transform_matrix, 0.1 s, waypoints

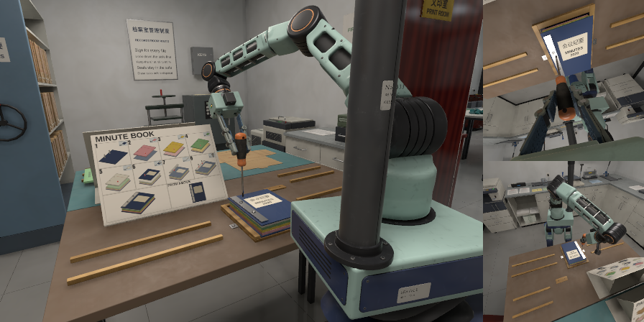R 419 204 231, -60 -17 -78, 25 -97 1, 31. Base. Camera -381 355 411, 95 -18 -27, -20 -98 -3
matrix: 0.760 0.252 -0.599 0.419 0.189 -0.968 -0.167 0.204 -0.622 0.014 -0.783 0.231; gripper: 0.031
base: 0.000 0.000 0.000

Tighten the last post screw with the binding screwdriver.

matrix: 0.763 0.233 -0.603 0.418 0.175 -0.972 -0.155 0.204 -0.622 0.013 -0.783 0.232; gripper: 0.000
